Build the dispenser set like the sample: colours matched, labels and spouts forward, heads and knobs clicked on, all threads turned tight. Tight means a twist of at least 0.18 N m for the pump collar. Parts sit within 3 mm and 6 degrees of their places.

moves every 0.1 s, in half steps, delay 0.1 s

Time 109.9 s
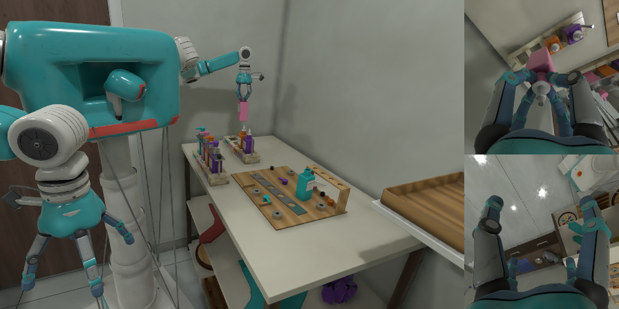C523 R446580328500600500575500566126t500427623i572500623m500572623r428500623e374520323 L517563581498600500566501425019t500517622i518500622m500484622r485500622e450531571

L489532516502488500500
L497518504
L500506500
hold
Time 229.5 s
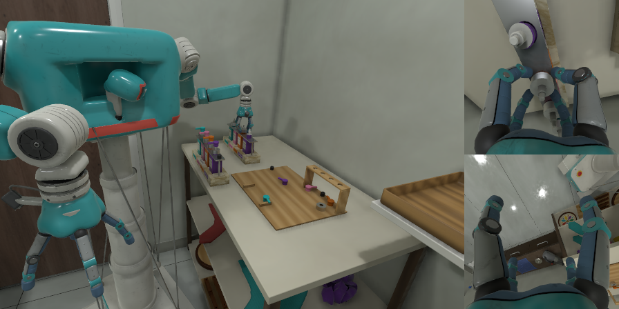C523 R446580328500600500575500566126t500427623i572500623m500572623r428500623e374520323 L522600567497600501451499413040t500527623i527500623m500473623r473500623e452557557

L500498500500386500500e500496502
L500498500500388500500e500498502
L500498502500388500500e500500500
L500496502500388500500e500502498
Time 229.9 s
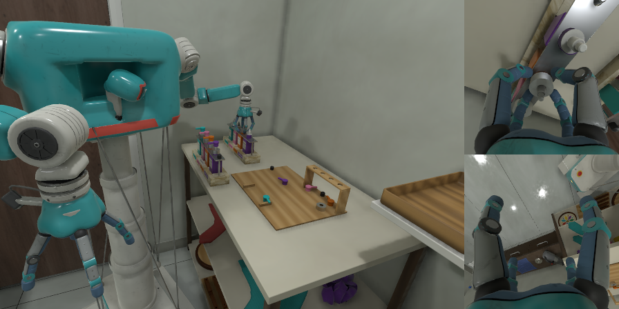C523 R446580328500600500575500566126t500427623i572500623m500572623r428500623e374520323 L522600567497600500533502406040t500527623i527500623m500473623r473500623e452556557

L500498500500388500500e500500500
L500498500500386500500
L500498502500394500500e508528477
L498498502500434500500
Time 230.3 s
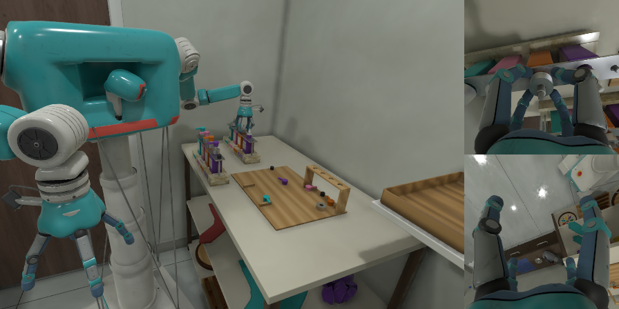C523 R446580328500600500575500566126t500427623i572500623m500572623r428500623e374520323 L522600567497600500592503461040t500527623i527500623m500473623r473500623e453559555

L498498502502478500500
hold
hold
hold
L500498500
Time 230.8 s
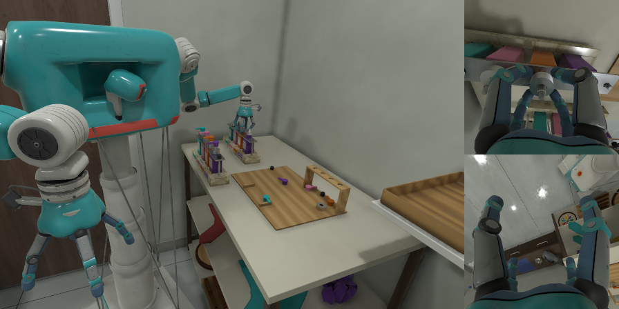C523 R446580328500600500575500566126t500427623i572500623m500572623r428500623e374520323 L522600567497600501595503470040t500527623i527500623m500473623r473500623e454560554

L500500500
hold
L500498500
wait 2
Lt500496500i494500500m500505500r505500500
L498498500
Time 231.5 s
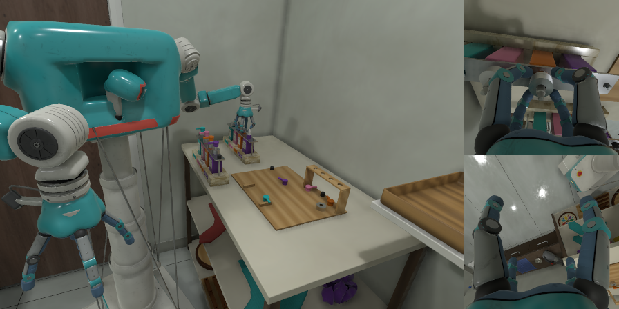C523 R446580328500600500575500566126t500427623i572500623m500572623r428500623e374520323 L522600567497600501595503470039t500527623i526500623m500474623r473500623e454560554

L498498500500502500500m500505500r505500500
L498500502500506500500t500496501i499500500m500501500r505500500
L498500500500528500500t500496501r503500500
L498498500500556500500t500499500i497500499m500502499r501500499
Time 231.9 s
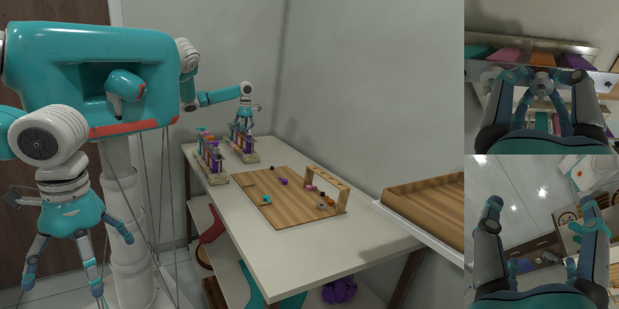C523 R446580328500600500575500566126t500427623i572500623m500572623r428500623e374520323 L522600567497600501592503461033t500522624i524500624m500476624r478500624e453559555

L498500502500582502500t500496498i489500496m500510497r508500497
L500500502500602502500t500491495i482500492m500517493r515500493
L500498500498608500500t500488494i478500490m500520491r519500491
L498498500498610500500t500488494i480500490
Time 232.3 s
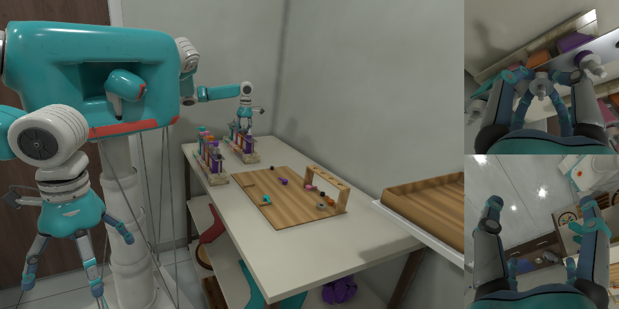C523 R446580328500600500575500566126t500427623i572500623m500572623r428500623e374520323 L521600567497600501545502411030t500521623i522500623m500478623r479500623e451552560

L500498500500610500500
L500498500500610500500
L498498500500610500500e499470516
L498498502500610500500i481500491e498482510
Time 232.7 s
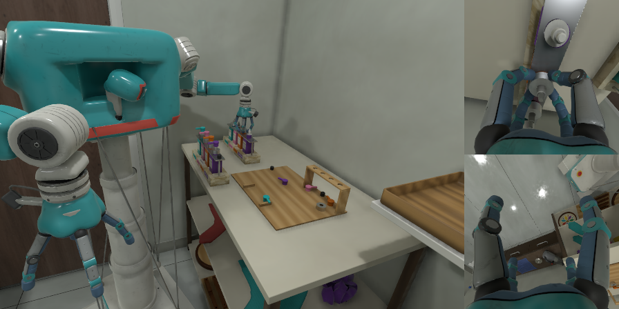C523 R446580328500600500575500566126t500427623i572500623m500572623r428500623e374520323 L521600568497600502464501407029t500521623i521500623m500478623r479500623e450543565

L498498502500610502500e500498502
L498498502500610502500e500500500
L500498502500610500500e500500500
L500498502500612500500e500502498
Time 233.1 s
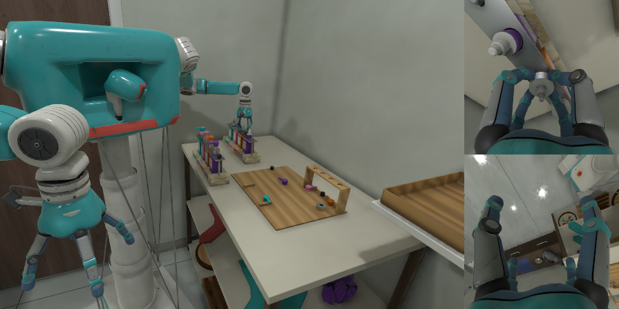C523 R446580328500600500575500566126t500427623i572500623m500572623r428500623e374520323 L521600568498600502407498464029t500521623i521500623m500478623r479500623e450543566

L498498502500610502500e500504498
L498498502500610502500e500504498
L498498500500610502500e500504498
L498498500500610500500e500496502
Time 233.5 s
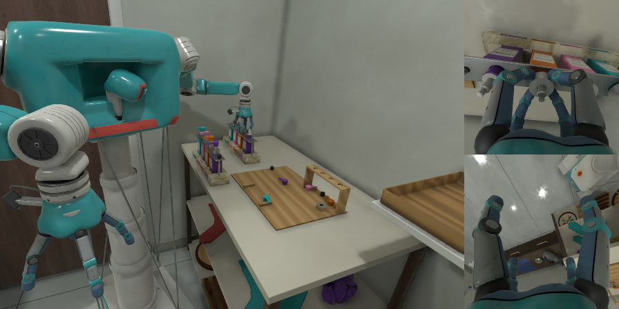C523 R446580328500600500575500566126t500427623i572500623m500572623r428500623e374520323 L521600568497600501411497545029t500521623i521500623m500478623r479500623e450544565

L500498502500610500500e500500500
L500498502502610500500e502498500
L500498500502610500500e500498500
L498498500500610502500e500500500
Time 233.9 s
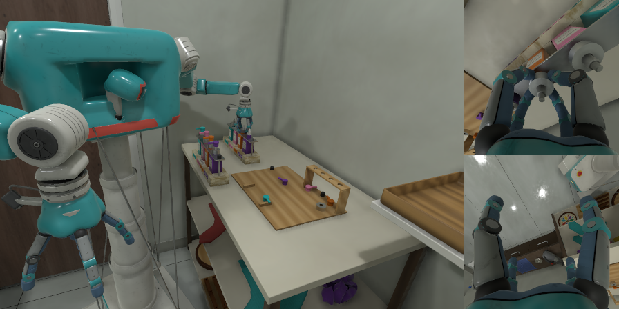C523 R446580328500600500575500566126t500427623i572500623m500572623r428500623e374520323 L521601568498600502473498596029t500521623i521500623m500478623r479500623e450543565

L498498502500612502500e502498502
L500498502500612500500e500502500
L500498502500610500500e500500500
L500498502500610500500e500498500
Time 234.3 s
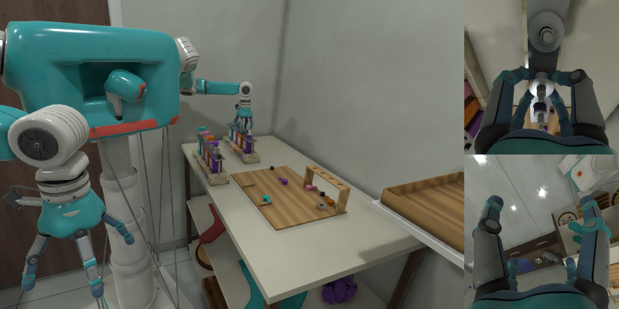C523 R446580328500600500575500566126t500427623i572500623m500572623r428500623e374520323 L521601568497600501554501584029t500521623i521500623m500478623r479500623e450543566

L500498500502610500500
L500498500502602500500e503472515
L498498500500564500500
L498498500500522500500
